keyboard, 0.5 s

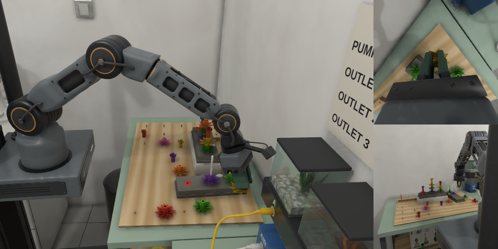R 175 507 657, 32 93 -18, -48 0 -88, 13. Base. Camera 613, 1 45 89, 100 -3 0

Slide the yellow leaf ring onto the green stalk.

> a26 r49 w82 q2 x13
